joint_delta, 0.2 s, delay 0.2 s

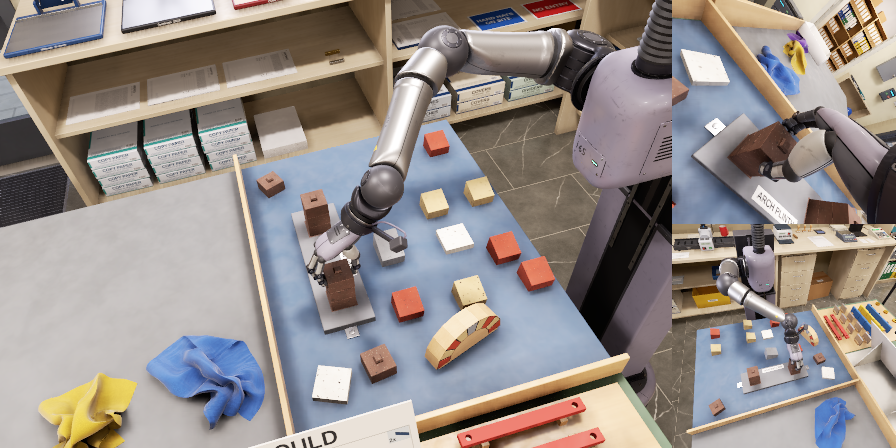R joints 108 10 60 74 -102 -53 71, 624 40 92, 0 0 -100, 100 2 0, 46, tips 12 9 104, 20 67 106, 5 67 106, -9 36 47. Torso joints 750. Base. Camera 699 637 868, -10 -68 -73, -96 25 -10

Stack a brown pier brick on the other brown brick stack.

R537538533507539464434515t500493500i500508500m500508500r500499504 B500500500
